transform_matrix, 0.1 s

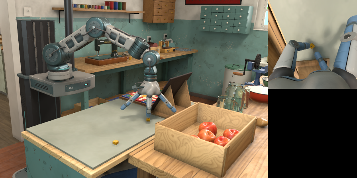R 637 90 56, -1 0 -100, -61 79 0, 28, tips 0 -23 157, 124 0 138, 0 24 157, -124 0 138. Base. Camera 1312 -853 507, -61 74 -28, 77 64 3
matrix: -0.792 -0.610 -0.007 0.637 -0.610 0.792 -0.002 0.090 0.007 0.002 -1.000 0.056; gripper: 0.028; thumb: 0.000 -0.023 0.157; index: 0.124 0.000 0.138; middle: 0.000 0.024 0.157; ring: -0.124 0.000 0.138
base: 0.000 0.000 0.000

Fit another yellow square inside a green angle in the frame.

matrix: -0.785 -0.619 0.003 0.641 -0.619 0.785 -0.001 0.091 -0.002 -0.003 -1.000 0.056; middle: 0.000 0.024 0.158; ring: -0.124 0.000 0.139
